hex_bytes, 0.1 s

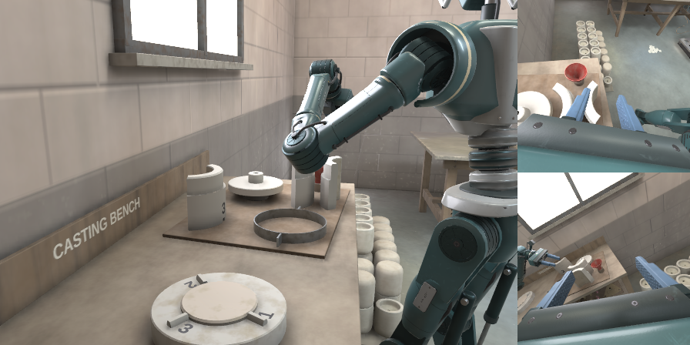R 698 49 1478, -92 22 33, 37 20 91, 110. L 249 134 1284, 36 67 65, 85 6 -53, 48. Base. Camera 434, 0 23 97, 100 -1 0

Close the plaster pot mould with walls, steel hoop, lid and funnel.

8008008008008008000007AE7B88AF8347447968F6800800800
